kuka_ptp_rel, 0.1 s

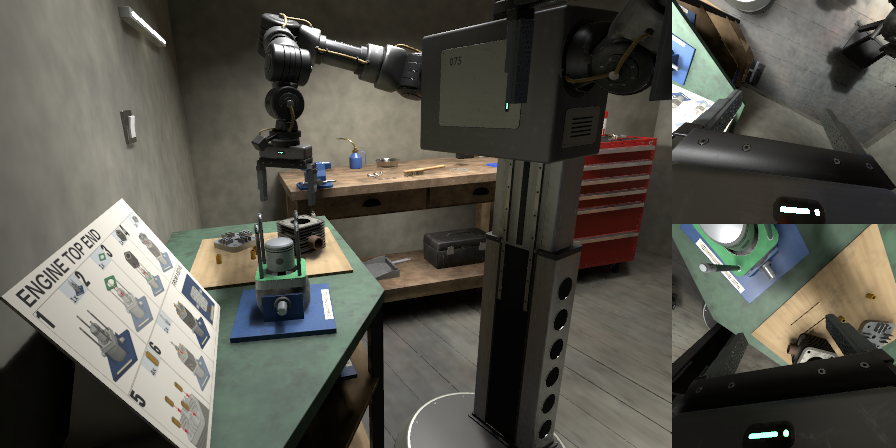R joints 110 28 -117 113 -69 7 -49, 495 -220 217, 4 -3 -100, 66 -75 5, 110. L joints -31 140 36 101 -74 39 136, 485 407 427, 0 0 -100, 0 100 0, 110. Torso joints 853. Base. Camera 848 605 425, -48 -83 -30, -86 51 -4

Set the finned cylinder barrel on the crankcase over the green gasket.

R: PTP_REL {A1 -0.84, A2 2.97, A3 -0.78, A4 2.52, A5 -0.21, A6 -2.29, A7 3.16}
L: PTP_REL {A1 -0.01, A2 0.07, A3 0.06, A4 0.02, A5 0.00, A6 0.02, A7 0.09}
